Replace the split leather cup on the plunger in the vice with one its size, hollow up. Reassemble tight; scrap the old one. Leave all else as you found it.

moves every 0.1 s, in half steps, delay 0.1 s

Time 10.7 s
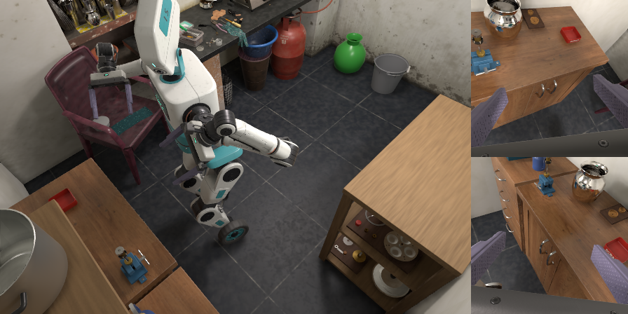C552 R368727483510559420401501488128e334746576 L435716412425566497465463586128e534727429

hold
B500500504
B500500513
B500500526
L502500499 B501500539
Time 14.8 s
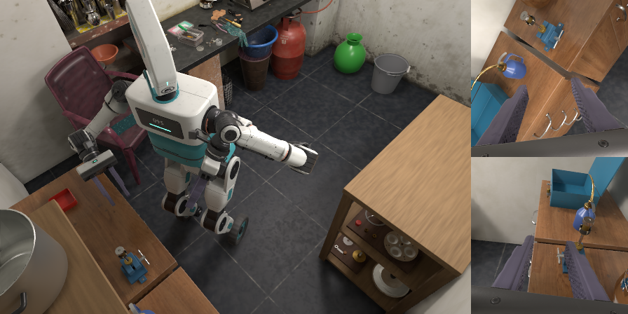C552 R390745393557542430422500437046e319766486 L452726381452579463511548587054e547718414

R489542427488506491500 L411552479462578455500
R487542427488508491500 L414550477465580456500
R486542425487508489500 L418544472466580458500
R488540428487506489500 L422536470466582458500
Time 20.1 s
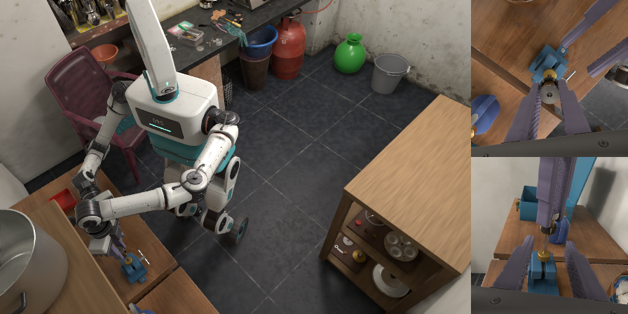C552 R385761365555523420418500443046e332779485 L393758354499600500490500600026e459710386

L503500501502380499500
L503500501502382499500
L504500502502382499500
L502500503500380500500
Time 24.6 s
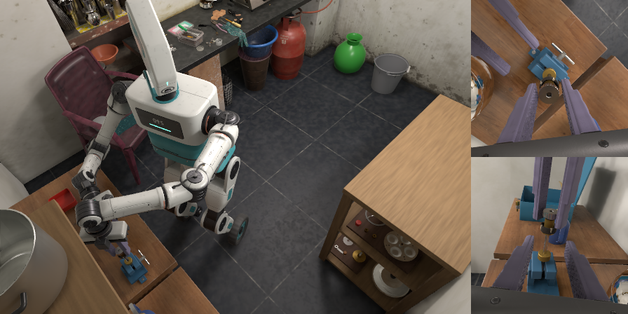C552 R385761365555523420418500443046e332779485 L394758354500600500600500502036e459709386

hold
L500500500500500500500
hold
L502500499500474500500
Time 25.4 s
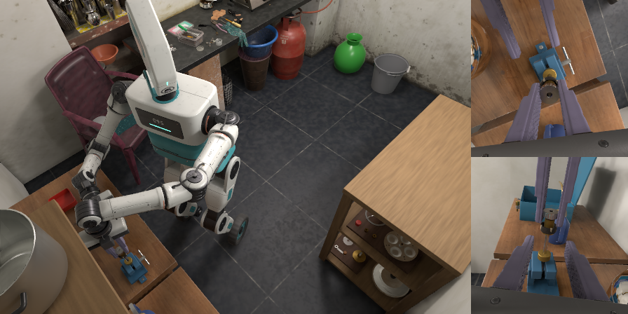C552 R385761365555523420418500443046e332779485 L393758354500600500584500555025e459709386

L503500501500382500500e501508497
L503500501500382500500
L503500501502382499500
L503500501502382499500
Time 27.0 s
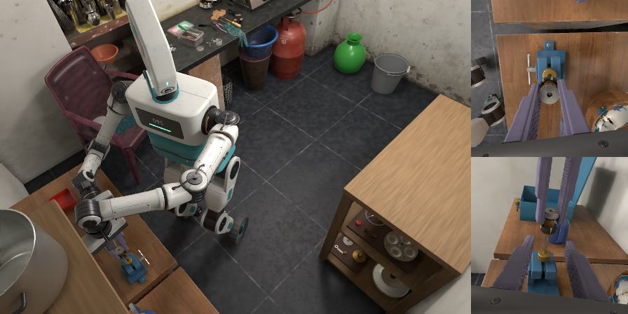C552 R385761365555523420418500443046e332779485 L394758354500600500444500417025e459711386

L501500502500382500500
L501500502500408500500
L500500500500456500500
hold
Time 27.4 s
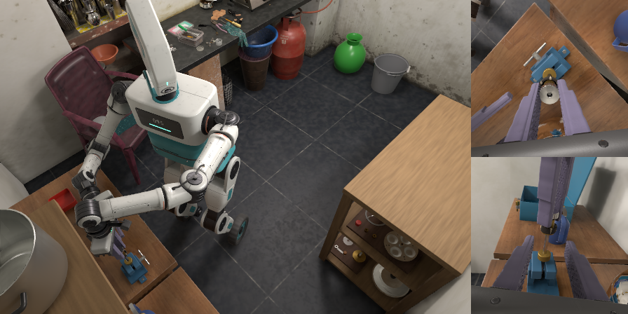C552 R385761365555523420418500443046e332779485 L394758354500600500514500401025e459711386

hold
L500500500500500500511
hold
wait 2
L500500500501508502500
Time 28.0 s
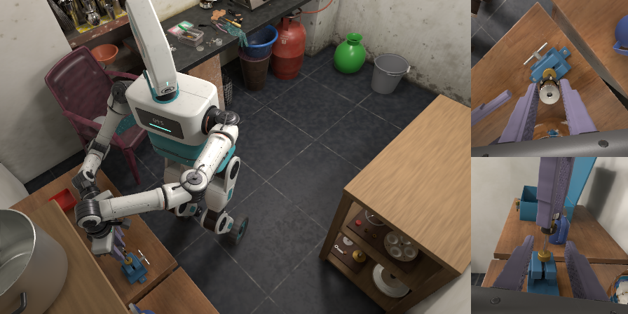C552 R385761365555523420418500443046e332779485 L394758354500600500516500401036e458711386

L500500500501550502500
L500500500500592500500
L500500500500612500500
L498500501500618500500
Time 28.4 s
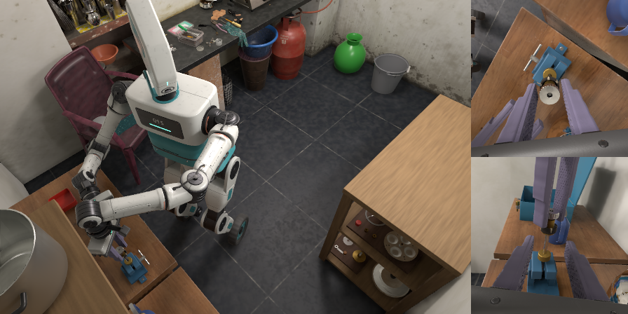C552 R385761365555523420418500443046e332779485 L394758354500600500480500402036e459711386

L500500500498618501500
L500500500498618501500
L502500499500618500500
L500500500500618500500
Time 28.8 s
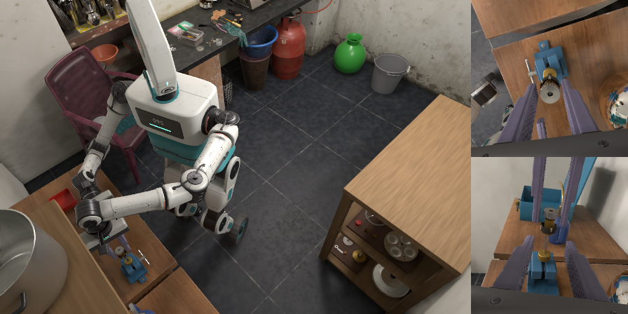C552 R385761365555523420418500443046e332779485 L394758354500600500411500453036e459710386

L500500500500618500500
L500500500500618500500
L500500500500616500500
L500500500498616501500
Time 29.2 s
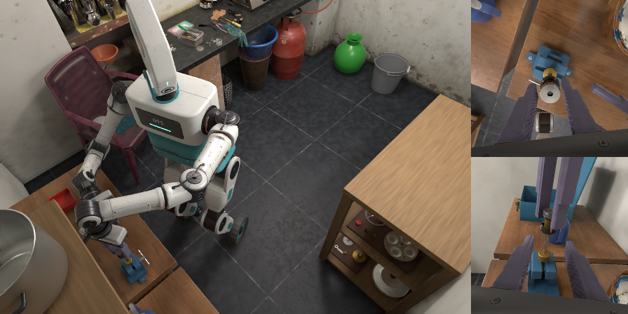C552 R385761365555523420418500443046e332779485 L394758354500600500408500539036e458710386

L500500500499618503500
L500500500501618502500
L500502500500618500500
L498502501500618500500
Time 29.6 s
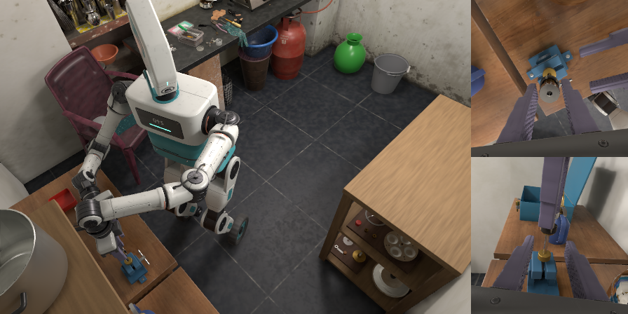C552 R385761365555523420418500443046e332779485 L394758354499600500472500596036e459710386

L500500500500618500500
L500500500500618500500
L500500500500616500500
L500500500500616500500
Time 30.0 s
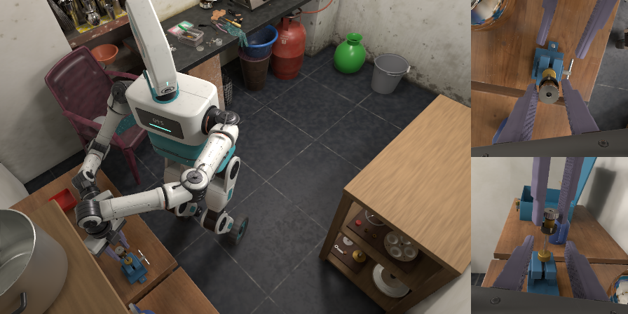C552 R385761365555523420418500443046e332779485 L394758354500600500557500582036e459710386

L500500500500618500500
L500500500500610500464
L500500500500568500500
L500500500500524500500
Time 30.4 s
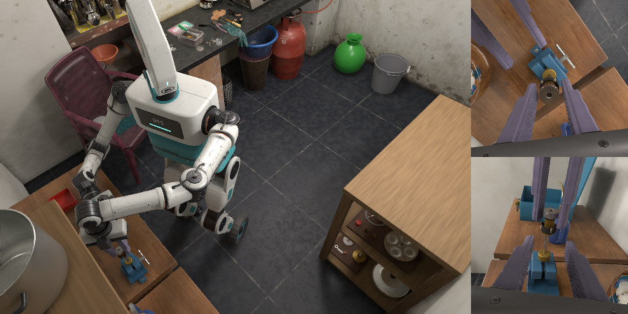C552 R385761365555523420418500443046e332779485 L394758354500600501599500511036e459710386

hold
L502500499500492500500
L502500499500450500500
L502500499500406500500
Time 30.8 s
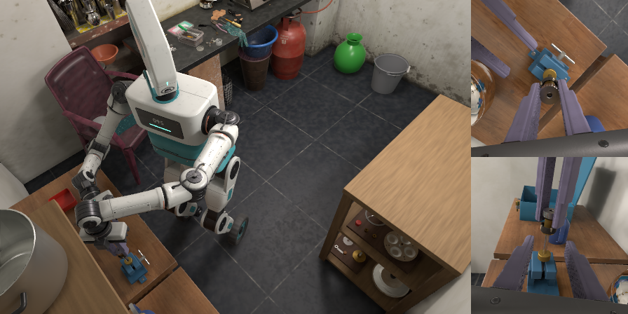C552 R385761365555523420418500443046e332779485 L394758354500600501600500502026e459710386

L502500499499386498500
L502500499499384498500
L502500499500382500500
L503500501500382500500e501508497
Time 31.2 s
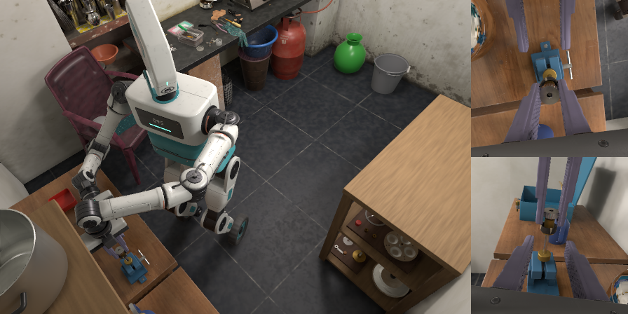C552 R385761365555523420418500443046e332779485 L393758354500600500570500572026e459710386

L503500501500382500500
L503500501502382499500
L503500501502382499500
L503500501502382499500
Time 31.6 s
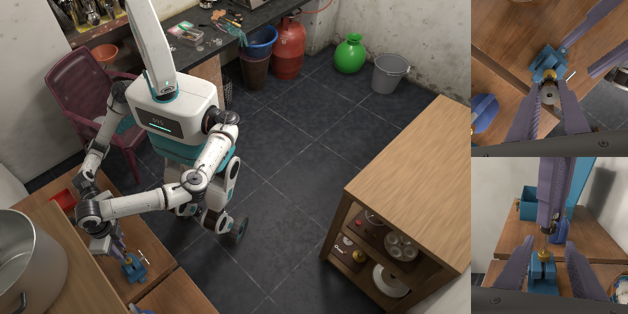C552 R385761365555523420418500443046e332779485 L393758354500600500488500599026e459710386

L503500501502382499500
L503500501500382500500
L503500501500382500500
L502500503502382499500
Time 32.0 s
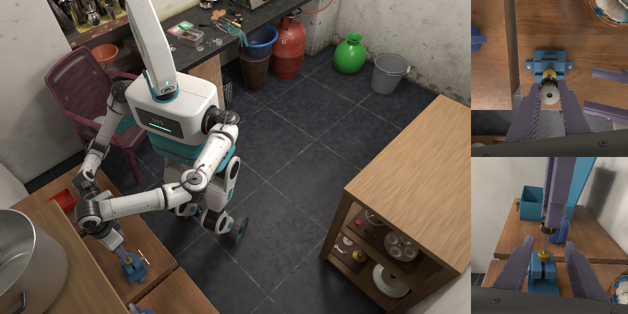C552 R385761365555523420418500443046e332779485 L393758354500600500416500554026e459711386

L502500503502382499500
L501500502502384499500
L501500502500384500500
L501500502500382500500
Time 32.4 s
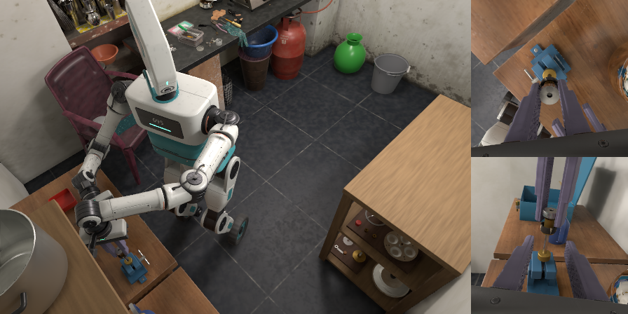C552 R385761365555523420418500443046e332779485 L394758354500600500405500469026e458711386

L501500502500382500500
L501500502500382500500
L501500502500382500500
L501500502500390500500
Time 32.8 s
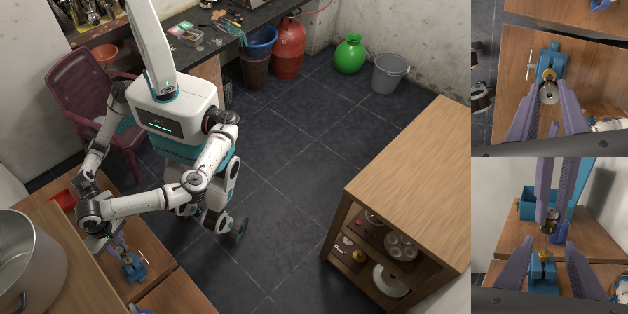C552 R385761365555523420418500443046e332779485 L394758354500600500464500407026e459711386

L500500500500432500500
L500500500500476500500
hold
hold
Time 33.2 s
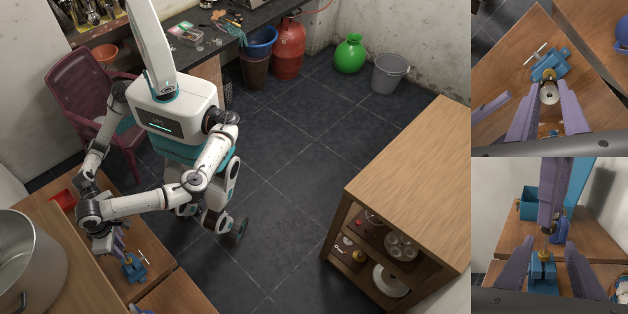C552 R385761365555523420418500443046e332779485 L394758354500600500515500401026e459711386

L500500500500500500510
hold
hold
hold
L500500500500508500500
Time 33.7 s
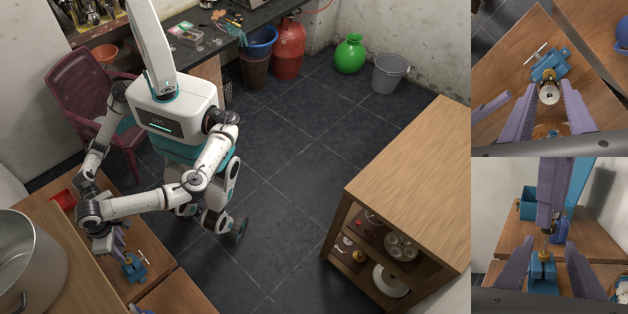C552 R385761365555523420418500443046e332779485 L394758354500600500516500401036e459711386

L500500500500550500500
L500500500500594500500
L500498500500612500500
L500498500500616500500
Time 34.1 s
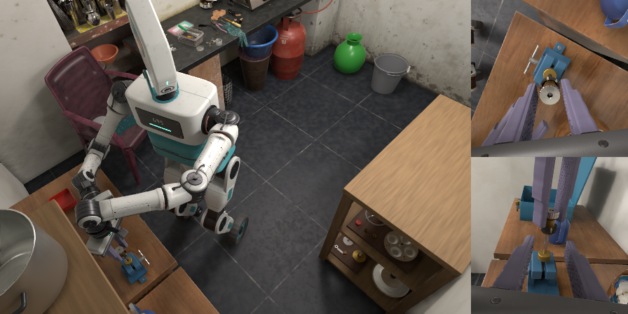C552 R385761365555523420418500443046e332779485 L394758354500600500469500405036e459711386

L500500500501618502500
L500500500501618502500
L500500500500618500500
L500500500498618501500
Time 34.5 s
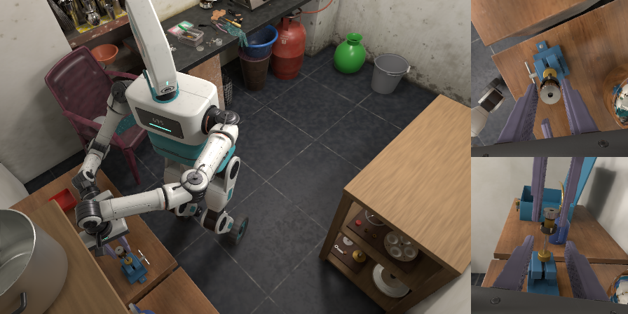C552 R385761365555523420418500443046e332779485 L394758354500600501407500464036e459711386

L498502501498618501500
L500502500500618500500
L500500500500618500500
L500498500500616500500
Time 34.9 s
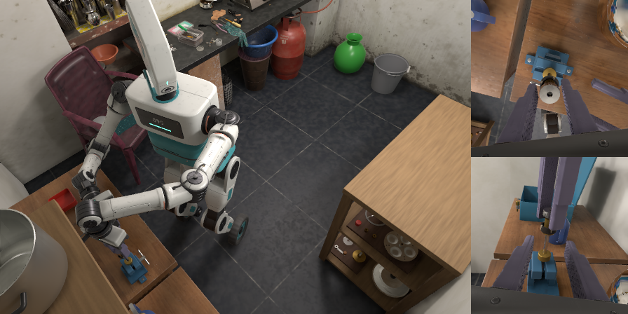C552 R385761365555523420418500443046e332779485 L394758354500600500413500549036e459710386

L500500500500616500500
L500500500500618500500
L500500500500618500500
L500500500500618500500
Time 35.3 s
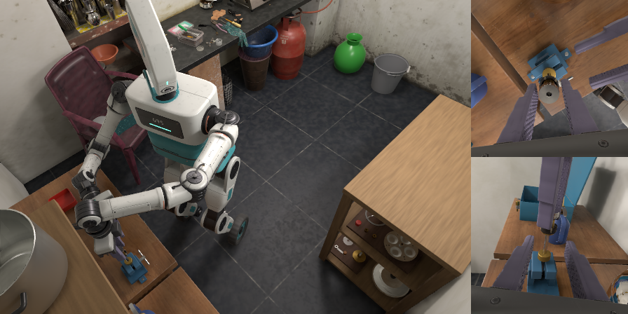C552 R385761365555523420418500443046e332779485 L394758354500600500483500598036e459710386

L500500500501618502500
L500500500501618502500
L500500500500618500500
L500502500500618500500
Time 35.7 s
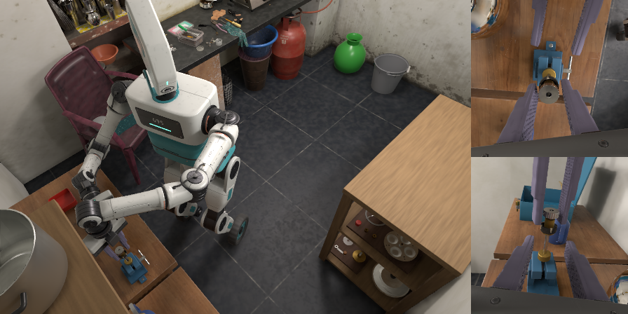C552 R385761365555523420418500443046e332779485 L394758354500600500565500576036e459710386

L500500500500616500500
L500500500500608500464
L500500500500568500500
L500500500500526500500
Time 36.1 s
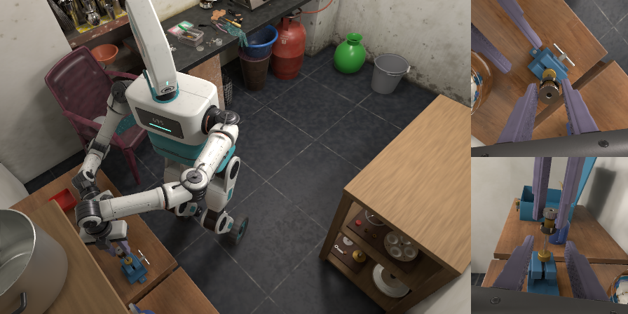C552 R385761365555523420418500443046e332779485 L394758354500600500600500505036e459709386

hold
hold
hold
L502500499500490500500
L502500499500450500500
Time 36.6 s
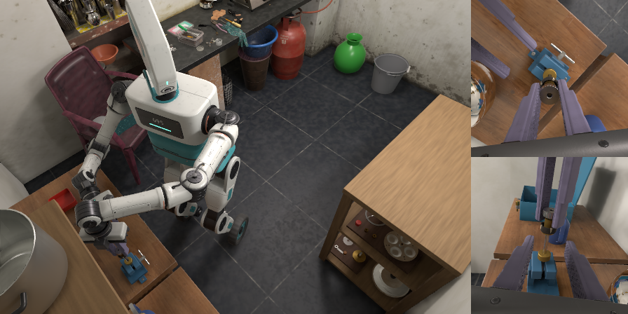C552 R385761365555523420418500443046e332779485 L394758354500600500600500500026e459709386

L502500499500406500500
L502500499499386498500
L502500499499382498500e498508501
L502500499500382500500
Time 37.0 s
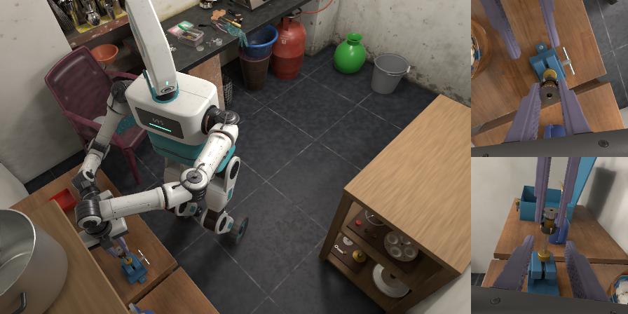C552 R385761365555523420418500443046e332779485 L393758354500600500584500555026e459709386

L503500501500382500500
L503500501500382500500
L503500501502384499500
L503500501502384499500
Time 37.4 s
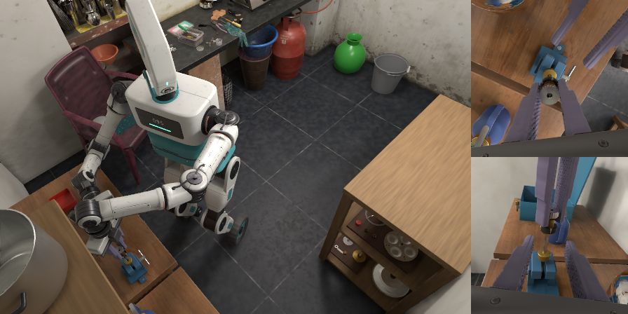C552 R385761365555523420418500443046e332779485 L393758354500600500510500599026e459710386

L503500501500382500500
L503500501500382500500
L503500501502382499500
L504500502502382499500
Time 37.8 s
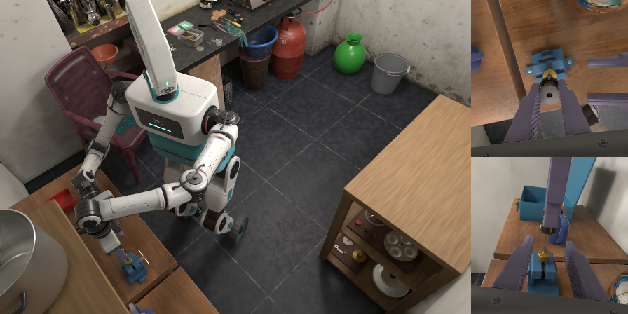C552 R385761365555523420418500443046e332779485 L393758354500600500430500572026e459710386

L502500503500382500500
L502500503500382500500
L501500502500382500500
L501500502502382499500
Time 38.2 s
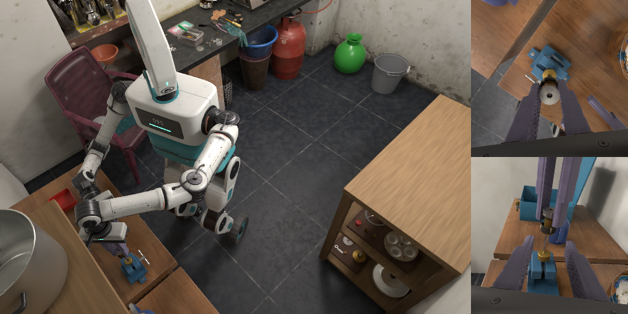C552 R385761365555523420418500443046e332779485 L394758354500600500400500491026e459711386

L501500502501384502500
L501500502500384500500
L501500502502382499500
L501500502500382500500
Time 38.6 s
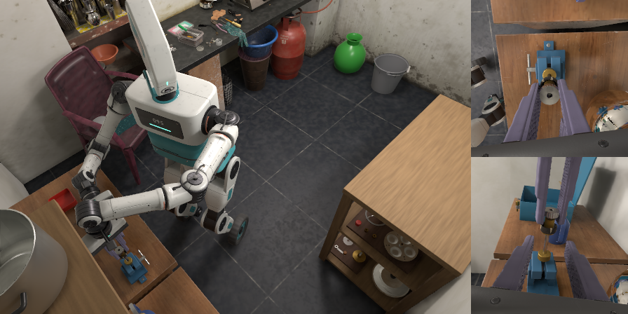C552 R385761365555523420418500443046e332779485 L394758354500600500443500418026e459711386

L501500502500390500500
L501500502502430499500
hold
hold
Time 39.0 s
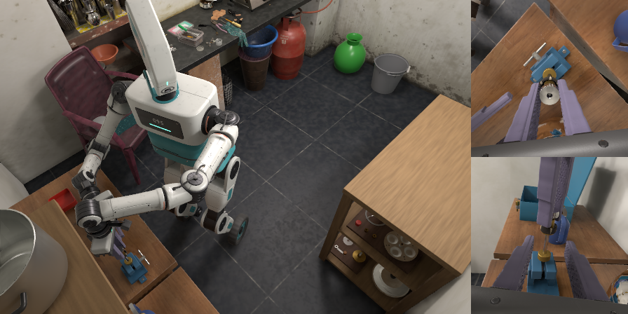C552 R385761365555523420418500443046e332779485 L394758354500600500514500401026e459711386

L500500500
L500500500500500500500
hold
hold
L500500500500500500510
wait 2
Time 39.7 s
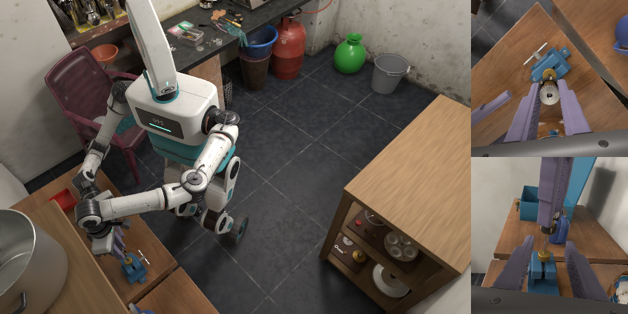C552 R385761365555523420418500443046e332779485 L394758354500600500515500401026e458711386

hold
L500500500500508500500
L500500500500548500500
L500500500500592500500
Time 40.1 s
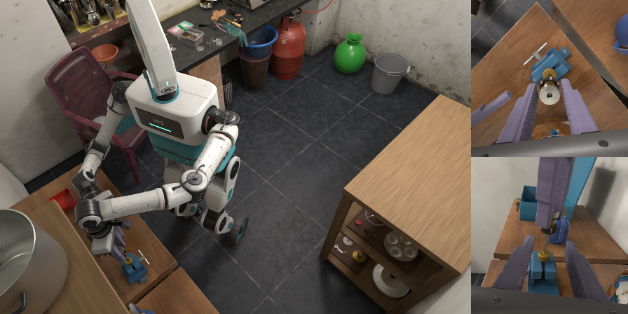C552 R385761365555523420418500443046e332779485 L394758354500600500513500401036e458711386

L500500500500614500500
L500500500500618500500
L500500500500618500500
L500500500500618500500
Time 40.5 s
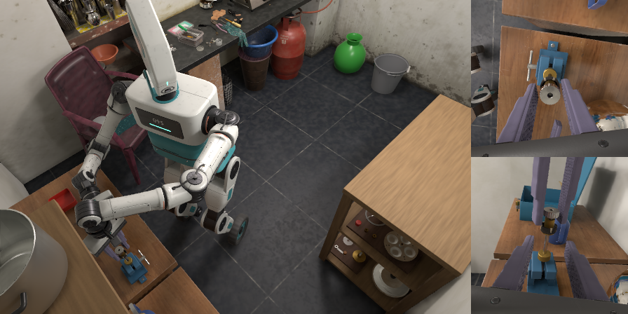C552 R385761365555523420418500443046e332779485 L394758354500600500440500420036e459711386

L500500500500618500500
L500500500501618502500
L500500500501616502500
L500502500500616500500
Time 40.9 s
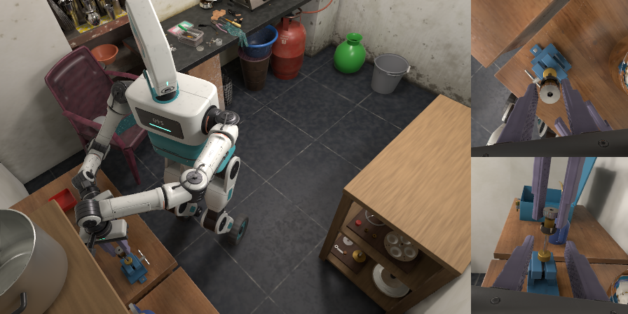C552 R385761365555523420418500443046e332779485 L394758354500600500400500496036e459710386

L500500500498618501500
L498500501500618500500
L500500500500618500500
L500500500500618500500
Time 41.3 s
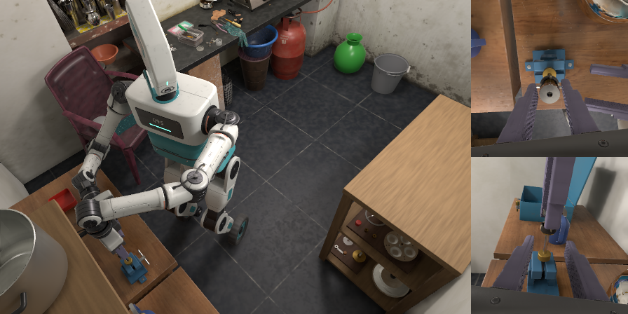C552 R385761365555523420418500443046e332779485 L394758354500600500434500575036e459710386

L500500500500618500500
L500500500500616500500
L500500500501616502500
L500500500501618502500
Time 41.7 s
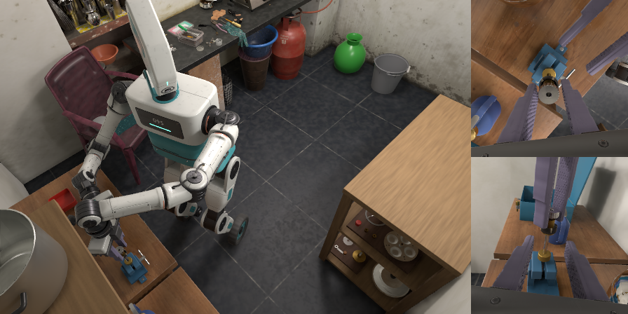C552 R385761365555523420418500443046e332779485 L394758354500600500516500599036e459710386

L500500500500618500500
L500500500500618500500
L500500500500618500500
L500500500500610500464
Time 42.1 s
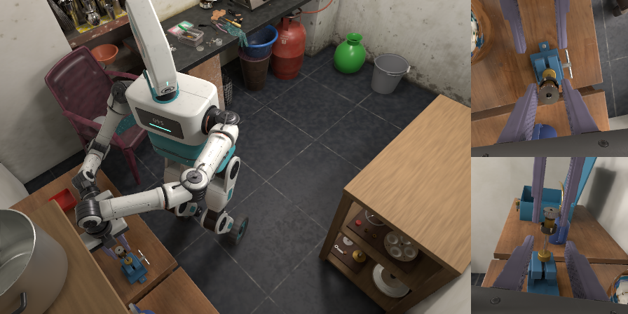C552 R385761365555523420418500443046e332779485 L394758354500600500586500550036e459710386

L500500500500568500500
L500500500500524500500
hold
hold
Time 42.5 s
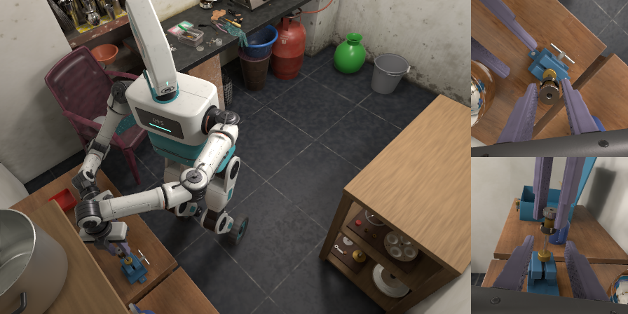C552 R385761365555523420418500443046e332779485 L394758354500600501600500500034e459709386

hold
L502500499500492500500
L502500499500450500500
L502500499500406500500
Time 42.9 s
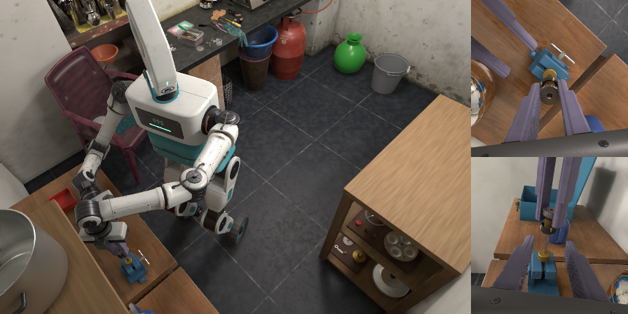C552 R385761365555523420418500443046e332779485 L394758354500600501600500502025e459709386

L502500499499386498500
L502500499499382498500
L502500499500382500500
L503500501500382500500e496508498
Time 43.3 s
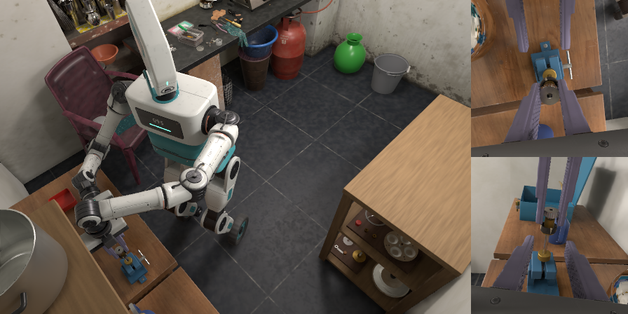C552 R385761365555523420418500443046e332779485 L393758354500600500570500572025e459709386

L503500501500382500500
L503500501500382500500
L503500501502382499500
L503500501502382499500
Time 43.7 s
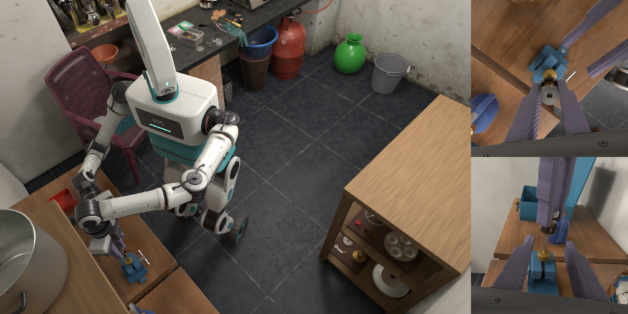C552 R385761365555523420418500443046e332779485 L393758354500600500489500599025e459711386

L503500501500382500500
L503500501500382500500
L504500502502382499500
L502500503502384499500
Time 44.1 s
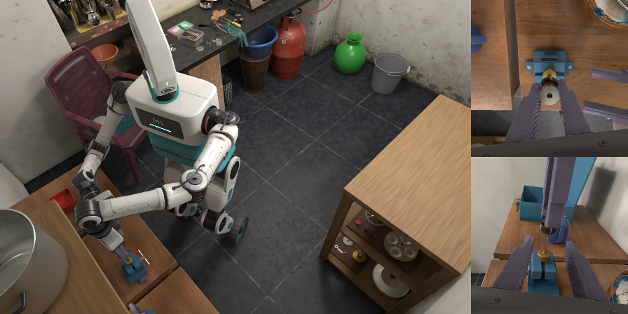C552 R385761365555523420418500443046e332779485 L393758354500600500416500554025e459711386

L502500503502384499500
L501500502502382499500
L501500502502382499500
L501500502500382500500
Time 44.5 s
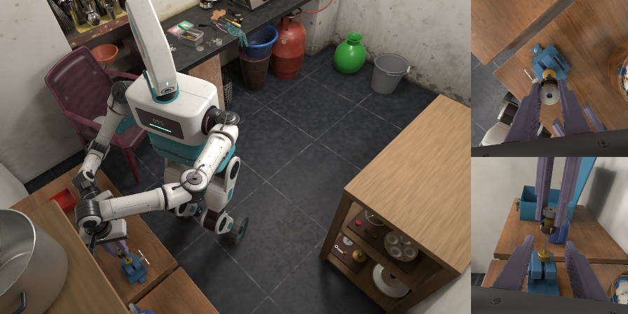C552 R385761365555523420418500443046e332779485 L394758354500600500405500469025e458711386

L501500502500382500500
L501500502502382499500
L501500502500382500500
L501500502500390500500
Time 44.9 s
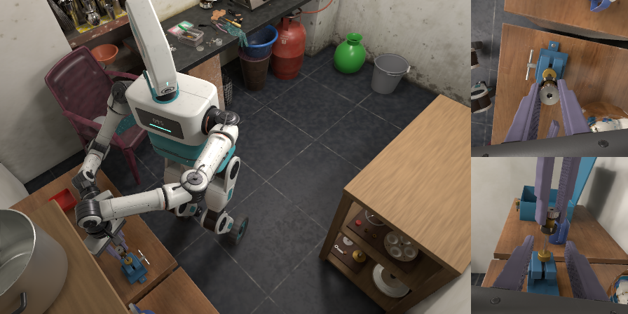C552 R385761365555523420418500443046e332779485 L394758354500600500464500407025e459711386

L500500500502432499500
L500500500500476500500
hold
hold
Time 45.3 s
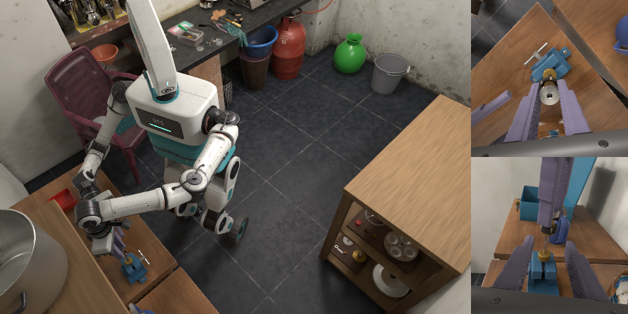C552 R385761365555523420418500443046e332779485 L394758354500600500515500401025e458711386

L500500500500500500513
hold
hold
hold
hold
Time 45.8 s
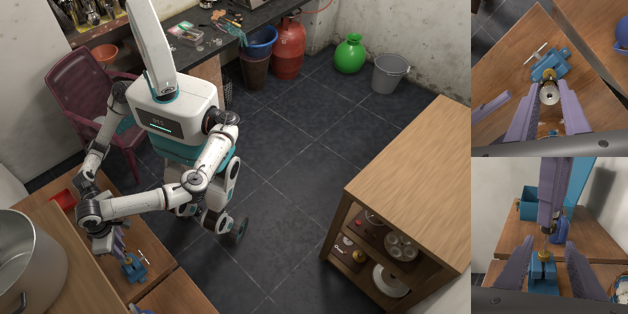C552 R385761365555523420418500443046e332779485 L394758354500600500516500401037e459711386

hold
L500500500500506500508
L500500500501536502500
L500500500501570502500
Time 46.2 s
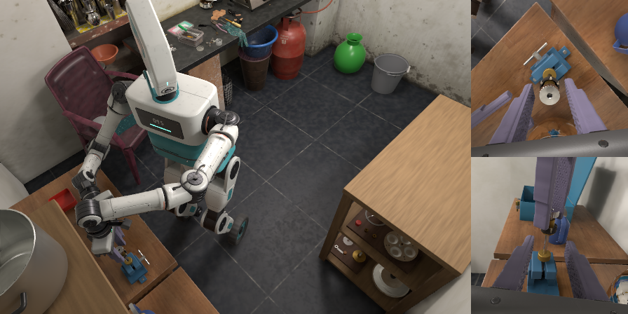C552 R385761365555523420418500443046e332779485 L394758354500600500510500401046e459711386

L500500500498592504500
L500498500496602505500
L499496498494606506500
L497496499492608507500
